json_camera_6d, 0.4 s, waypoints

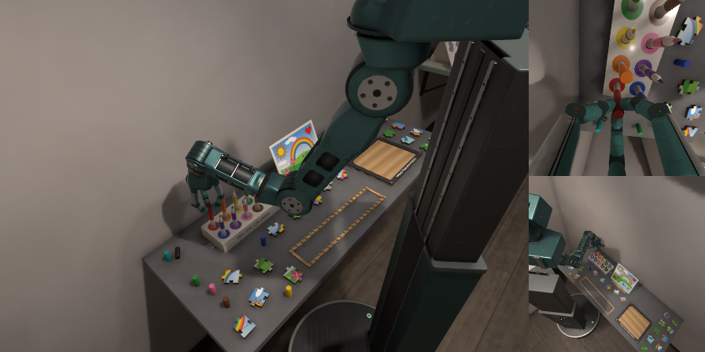R -177 93 1051, 7 79 61, 43 53 -73, 9, tips 0 -11 151, 12 7 151, -12 7 152. Base. Camera 873, -7 -77 -64
{"arm": {"position": [-0.177, 0.093, 1.051], "rotation": [0.900, -0.313, 0.303, 0.431, 0.533, -0.729], "gripper": 0.009, "thumb": [0.000, -0.011, 0.151], "index": [0.012, 0.007, 0.151], "middle": [-0.012, 0.007, 0.152]}, "base": [0.000, 0.000, 0.000]}

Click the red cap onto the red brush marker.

{"arm": {"position": [-0.177, 0.097, 1.054], "rotation": [0.900, -0.313, 0.303, 0.431, 0.532, -0.729], "gripper": 0.000, "thumb": [0.000, -0.009, 0.150], "index": [0.009, 0.005, 0.149], "middle": [-0.008, 0.005, 0.150]}, "base": [0.000, 0.000, 0.000]}
